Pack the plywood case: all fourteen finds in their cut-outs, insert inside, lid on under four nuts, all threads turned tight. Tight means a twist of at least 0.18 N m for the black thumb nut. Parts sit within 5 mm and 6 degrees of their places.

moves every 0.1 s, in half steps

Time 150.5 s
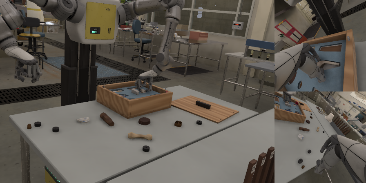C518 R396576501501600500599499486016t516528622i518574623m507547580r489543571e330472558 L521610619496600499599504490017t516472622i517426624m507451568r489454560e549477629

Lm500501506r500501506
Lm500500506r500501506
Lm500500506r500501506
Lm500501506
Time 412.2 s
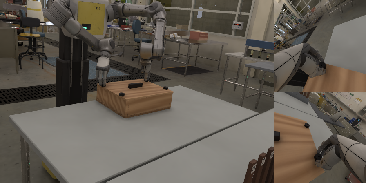C518 R463598599499600497490497401023t515530634i526570636m507570635r489545566e402508580 L526597650500600503489503401023t515469635i526429636m507431636r489455565e531492685

Rt500499500i500501500m500501500 Lt500501500i500500499
Rt500499500m500501500 Lt500501500i500499500m500500499
Rt500497500i500503500m500503500 Lt499503500i500497500m500497500
R499498501t499494500i499507500m500506500r500500502 Lt499506500i500494500m500494500r500501502
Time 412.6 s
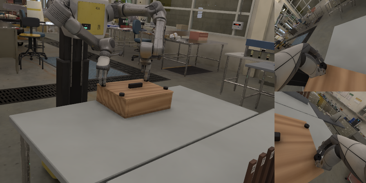C518 R463597600499600497490497401026t515529634i526572636m507572635r489545566e403508580 L526596650500600503489503401026t515471635i525428636m507430636r489455565e532491685

Rt499491500i499510499m500509500r500499504 Lt499508499i500493499m500491500r500501504
Rt498489500i500511499m500511500r500499504 Lt499508499i500491500m500490500r500501505
Rt499491500i500509500m500509500r500499503 Lt499509499i500491500m500490500r500500504
Ri500505500m500506500r500500502 Li500493500m500493500
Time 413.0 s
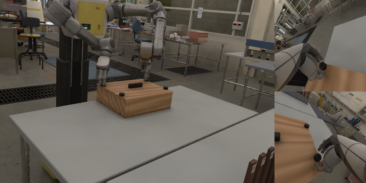C518 R463597599499600497490497401050t513518634i526584635m507584635r489543570e402508580 L526597650500600503489503401046t513480634i526417636m507418636r489457570e531491685

hold
Lr500500501
Lt500501500
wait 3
R500504500500500497500 L500504503
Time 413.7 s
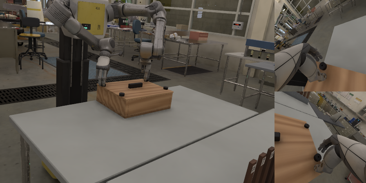C518 R463597599499600497490497401054t513516634i525586635m507586635r489544571e402508580 L526597650500600503489503401054t513484634i526414636m507414636r489456571e531491685

R500508500 L502508504499500499500
hold
R499500501
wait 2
Rt501505500i500496500m500496500 Lt501496500i500504500m500504500
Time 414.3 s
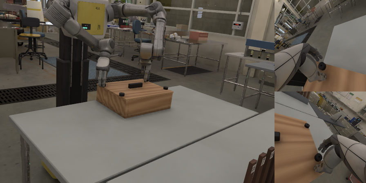C518 R463598599501600497490497401054t513516634i525586635m507586635r489544571e402509580 L526598650500600502489502401054t513484634i526414636m507414636r489456571e532492685

R499498501500494500500t501507500i500495500m500495500 L499500501500494500500t501495500i500505500m500506500
R499498501500468500500i500495500m500495500 L499500501500466500500t501495500i500505500
R499498501500438500500t501505500i500495500m500495500e463476488 L500498503500436500500t501496500i500506500m500505500
R499498501500412500500t500504499i500497499m500497499e443462483 L500498503500412500500t501496500
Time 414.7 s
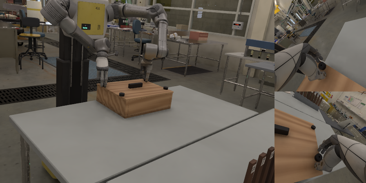C518 R463598599501600498520497402040t514523634i525580635m507579635r489544571e398506578 L526598650500600503521503402041t514478634i526421636m507421636r489456571e534495687

R497498500500396500500t501516497i499492499m500492498r500500498 L500498503500396500500t500492499i500505499m500505498r500500499
R496498502501388499500t502527492i499487497m500487496r500500497e406458482 L502498504500388500500t500501500i500501500m500501500r501500500
R496498502501386499500t502523493i499488498r500500497 L502498504499386501500t500499500i500501500m500501500
R499496499501386499500t498491502i501505501m500505502r500500502e422456494 L502500504497386500500t500502500i500499500m500498500r500500501
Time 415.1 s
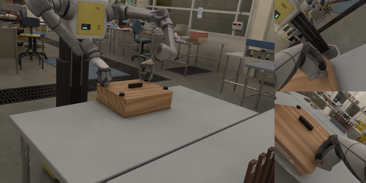C518 R463598600502600499584498446021t516533632i525570634m507571633r489544568e381498575 L526598650498600502585503447036t514476634i526423635m507423635r490456571e543501700

R500496497501386499500t498488502i501509502m500508503 L502500504497388500500m500499500
R500496497501386499500t498487502i501509502m500509503 L502500504499388501500
R499498499501386499500t499494501i500503501m500503501 L502498504499386501500
R499496499503386500500t500501500i500499500m500500499 L500498506497386500500
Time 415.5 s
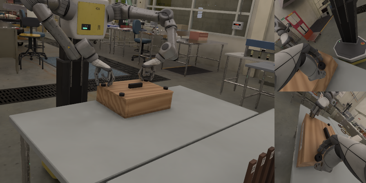C518 R463598599502600500599498515042t514521635i526579636m507579636r489544571e373492575 L526598650498600501599502515037t514476634i526423635m507422635r489456572e552500720

R499496499503390500500e543510501 L499496504497390500500
R499496499503400500500m500499500 L499496504496400502500
R499500499501418501500 L499496501496416502500
R500498500501452501500 L497498503497450500500
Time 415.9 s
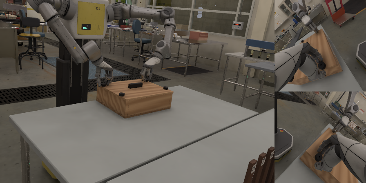C518 R463598599502600502562497579038t514523634i526577636m507578636r489544571e382493575 L526598651498600499561502579037t514476634i526423635m507422635r489456572e556496736

R500496500501482501500
hold
Rt500502500i500498500m500498500 Lt500499500i500501500m500502500
Rt501505500i500494500m500494500 Lt501496500i500504500m500505500
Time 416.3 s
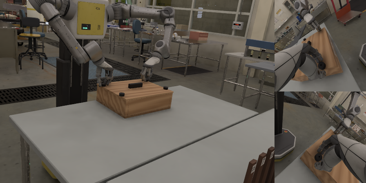C518 R463598599501600503559497581036t514524634i526576636m507577636r489544571e384494575 L526598651498600498558503581036t514476634i526423635m507423635r489456572e556496738

Rt501505500 Lm500505500
Rt501505500i500494500m500494500 Li500504500m500505500
Rt501505500i500494500m500494500 Lt500497501i500504500m500505500
Rt501504500i500494500m500494500 Li500504500m500505500
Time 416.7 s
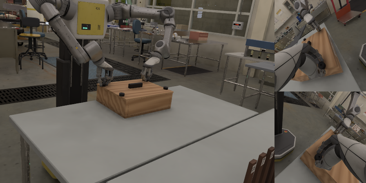C518 R463598599501600503559497581023t515530634i526569636m507570636r489544571e384493575 L526598651498600498558503581026t515472634i526429635m507429636r489456572e556496738

Rt501504500i500499500m500499500 Lt501497500i500504500m500500499
Rt501514496i499492497m500493496r500500499 L499498501t501495500i500499500m500500499
Rt503528489i497485494m499486493r500500497 Lt501495500i500499500
Rt505539482i496479492m499480490 Lt500499500i500501500
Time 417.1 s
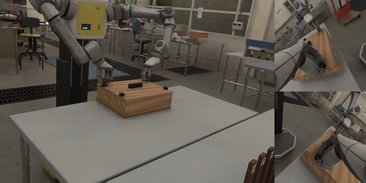C518 R463598599501600503559497581019t516533634i526568635m507568635r489544569e384494575 L526598651498600498558503581023t515468635i526429635m507429635r489456572e556496738

Rt504537483r500500497 Lt501486496i499509498m499507498r500500498
Rt504537483i497479492m499480491r500500497 Lt503472489i498516495m499515494r500500497
Rt504537483r500500497 Lt504462482i497520492m499519491r500500497
R499498501500508500500t504537483r500501497 L499498501500510500500t504463483i497519493r500500497
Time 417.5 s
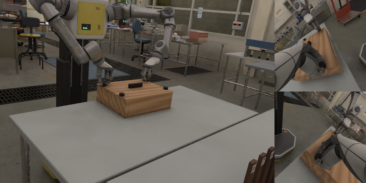C518 R463598599501600503559497581018t516533634i527567635m506567635r489544566e384494575 L526598651498600498559503581019t516466634i526431635m506431635r489456569e556496738

R497498503500518500500t504537483r500501497 L497496500500520500500t504463483i497520493m499518492r500500497
R497498503499528499500t504537483r500501497 L497496500500526500500t504463483i497521493r500500497
R497498503499532499500t504537483r500501497 L497496500500530500500t504463482r500500497
R497498503500534500500t504537483 L497496500500534500500t504463482r500499497
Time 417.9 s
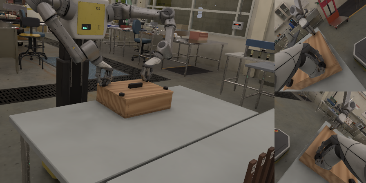C518 R463598599502600502575497567017t516533634i527567635m506567635r489545562e380493575 L526598650498600499574503567018t516466634i526431635m505432634r489456565e556498735

R497498503500532500500t504537483r500501498 L497498500500534500500t504463482i496521492r500499497
R497498503500528500500t504537483r500501499 L497498503500530500500t504463482r500499497
R497498503500524500500t504538482 L497496503500524500500t504463483
R497498503500514500500t504538482 L497498500500514500500t503463483r500499498
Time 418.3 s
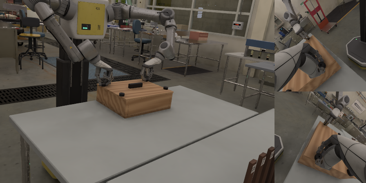C518 R463598599502600502586497551017t516533634i527567635m506567635r489546560e376492575 L526598650497600499586503551018t516466634i525431635m505432634r489455561e555499732

Rt504537483 Lt503463483
Rt504537483 Lt503463483r500499499
Rt504537483 Lt503463483
Rt502529489i496485495m500486494 Lt502471489i498516495m501512495
Rt501510497i499495498m500495498 Lt500490497i499506498m500504498
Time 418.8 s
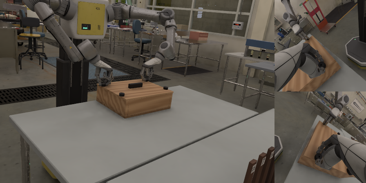C518 R463598599502600502586497550018t516533634i526567635m506567635r489546560e376492575 L526598650497600499586503550019t516466634i525431636m505432635r489454560e555500731

Rt500499500i501500500m500501500 Lt500501500i500499500m499500500
Ri501500500 Lm499499500
Ri500501500 L499498501i500499500m500499500
Rt500500499m500500499 Lt500499500i500499500
Rt500498500i500503500m500502500 Lt500501500i500497500m500497500
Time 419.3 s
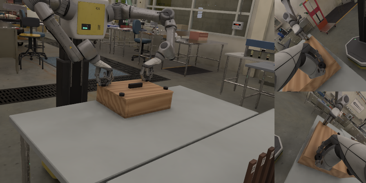C518 R463598599502600502586497550023t515530634i527569635m506570635r489546560e376492575 L526598650497600499586503550023t515469634i525429636m505430635r489454560e555499731

Rt499494500i499506500m500506500r500499503 Lt499507499i500494500m501492500r500501503
R499498501i499507500m501508500r500498506 Lt499508499r500501506
Rm501506500r500497507 Lt499505500i500498500r500501507
Rt500499500i499502500m501501500r500498507 Lt500501501m501500501r500501506
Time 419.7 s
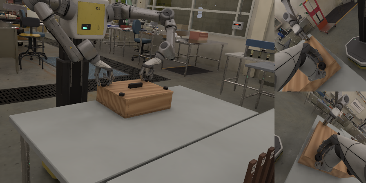C518 R463598599502600502586497550035t514525634i526576635m507577635r489544566e376492575 L526598650497600499586503550037t514476634i525423636m506423635r489455566e555500731

Li501501500r500501505
Rr500500503 Lt500499500m501501500
Lt500499500r500501502
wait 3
Rt500501500i500498500m500498500 Lt500498500i500502500m500501500
Rt501504500i500495500m500495500 Lt501495500i500506500m500505500
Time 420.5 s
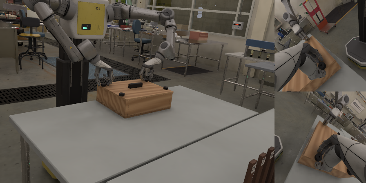C518 R463598599502600502586497550035t514525634i526576635m507576635r489543571e376492575 L526598650497600499586503550034t514475634i526424636m507424635r489457571e555500731

Ri500495500m500495500 Lt501495500
Rt501504500i500495500m500495500 Lt501495500i500506500m500505500
Rt501503500i500495500m500495500 Lt501496500i500506500m500505500
Rt500503500i500495500m500498500 Lt501496500i500501500m500505500
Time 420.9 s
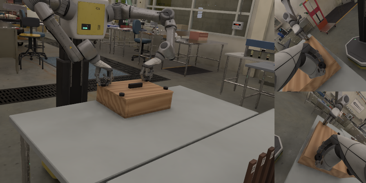C518 R463598599502600502586497550024t515530634i526570636m507570636r489543571e376492575 L526598650497600499586503550023t515469634i526430636m507430635r489457571e555500731

Rt501503501i500499500m500500499 L497498503t500499500i499503499m500501500
Rt500505499i499496499m500496498 Lt501484495i498510497m500506497r500500499
Rt502519494i498489497m499488496r500501498 Lt503473490i497516495m499512495r500500497
Rt503527489i498484494m499484494r500500497 L499498501t503471489i498516495m499513495
R497498500500502500500t502526490r500500497 Lt503471489i498517494m499513494r500500497
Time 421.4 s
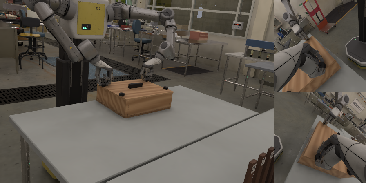C518 R463598599502600502586497550019t516532634i526567636m507568635r489544569e376492575 L526598650497600499586503550019t516467634i526431636m506432635r489457569e555499731

R497498500500510500500t502527490i497485495m499485494r500500497 L499498501500508500500t503470488i497518494m500513494r500500497
R499498501500518500500t502526490i497485495r500500497 L497498503500518500500t503471489r500500497
R499498501499526499500t503529489i497484494m500484493r500500497 L497496503500528500500t503472489i496517494m500512495r500499497e494504468
R497498500499532499500t503531488i497482494m500484493r500501497 L499498501501532499500t502472489i497517494r500499497
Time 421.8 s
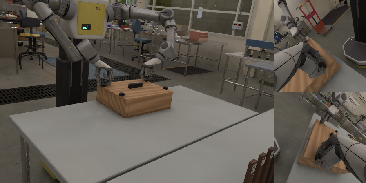C518 R463598599502600502592497540018t516532634i526567635m506567635r489544565e375492575 L526598650497600499591503540019t516467634i526431636m506432635r489456565e554500728

R496498502500534500500t503532487m500484493r500501497 L499498501501534499500t503468487i497519493m500514494r500499497
R496498502500534500500t503534485i496481493m499483492r500501497 L499496501499534499500t504465485i497521492m500515493r500499497
R499498501500530500500t504537483i496479491m499480491r500501497 L499498501499530499500t504462482i497523491m499517492
R497498503500524500500t504537483 L499498501500524500500t504462482r500499498
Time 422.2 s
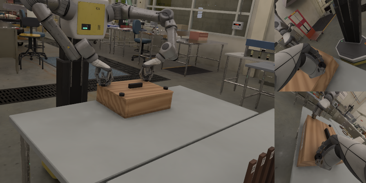C518 R463598599503600501598497520018t516533634i527567636m506568635r489545562e373492575 L526598650497600499598503520018t516467634i526431636m507432635r489455562e553501722

R499498501500514500500t504537483m500481491r500501499 L499496501500516500500t504462482r500498499
R499498501t504537483r500501499 Lt504463482m501517492
Rt504537483 Lt503463483
Rt504537483 Lt503463483
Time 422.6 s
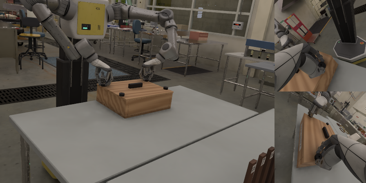C518 R463598599503600501599497511017t516533634i527566635m506567635r489546560e372492575 L526598650497600500599503511017t516466634i527432636m506433635r489453560e552501720

Rt503537483 Lt503463483
Rt503537483 L497498503t503463482
Rt503537483 Lt503463482
Rt503537483 L494496503t503463482
Rt503537483 Lt503463483
Rt503537483 Lt503462482
Rt503537483 Lt503462482
Rt503537483 Lt503462482
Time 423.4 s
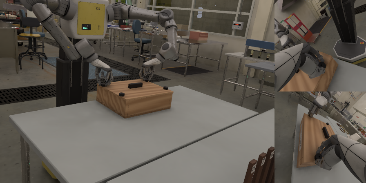C518 R463598599503600501599497511017t516533634i527566635m506567635r489546560e372492575 L526598650497600500599503512018t516466634i527433636m506433635r489453560e552501720

Rt501520493i497489496m500490496 Lt501480493i497511496m500509496
Rt500501500i500499500m500499500 Lt500500501i500501500m500501500
Rt500499500i500501500m500501500 Lt500501500i500499500m500499500
L497498503
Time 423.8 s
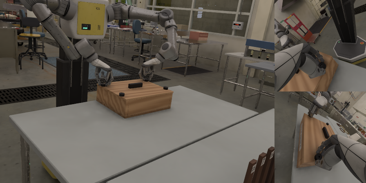C518 R463598599503600501599497511022t515531634i528568636m506569636r489546560e372492575 L526598650497600500599503512022t515470635i527431636m506432635r489453560e552501720

Rt500500499i500500499m500500499 Lt500499499i500499500m500498500
Ri500501500 Lt500499499i500499500
Rt499496500i500505500m500504500r500500501 Lt500503499i500495500m500494500
Rt499493500i499509500m500508500r500498505 Lt499507500i499493500m501489500r500502505
Rt499494501i498507500m501508500r500497507
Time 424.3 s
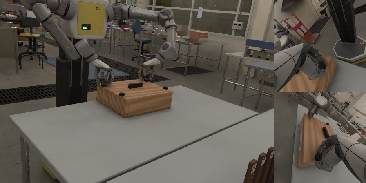C518 R462598599503600501599497511033t515526634i527575635m506575635r489545563e372492575 L526598650497600500599503511034t515474634i527425636m506424635r489454563e552501720

Rt500498501i498503500m501503500r500497507 Lt499503500m501497500r500501506
Ri499500500r500499506 Lm500502500r500501506
Rt500501500r500500504 Lt500499500i499500499
Lr500501504
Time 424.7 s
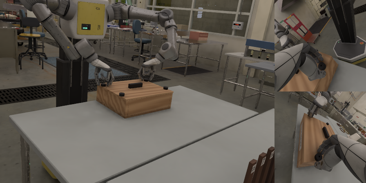C518 R463598599503600501599497511035t514525634i526576635m507577635r489543570e372492575 L526598650497600500599503511036t514476634i526424635m507424635r489456570e552501720

Rr500500501 Lr500501502
hold
Rr500500501
hold
L501498501
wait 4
Rt500502500i500498500m500498500 Lt500499500m500501500
Rt501505500i500495500m500495500 Lt501496500i500503500m500504500
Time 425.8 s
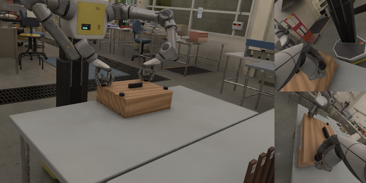C518 R463598599503600501599497511034t514525634i526576635m507576635r489543571e372492575 L526598650497600500599503511035t514475634i525424635m507424635r489457571e552501720

Ri500495500m500495500
Rt501505500i500495500m500495500 Lt501496500i500504500m500504500
Rt501504500i500495500m500495500 Lt500497500i500503500m500504500
Rt501504500i500494500m500495500 Lt500497500i500504500m500504500
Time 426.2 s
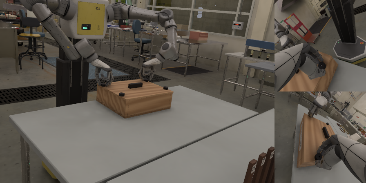C518 R463598599503600501599497511023t515531634i526570636m507571636r489543571e373492575 L526598650497600500599503511026t515470634i525428635m507429635r489457571e552501720

Rt500506498i499496499m500496498 Lt500497500m500504500
Rt502522493i498490496m499490495r500500497 Lt500497500i500504500m500499500
Rt504535485i497483493m499484492 L499500501t500494499i500502500m500503499
Rt504538482i497481492m499482491r500500497 Lt502479493i499509497m500511495r500500497
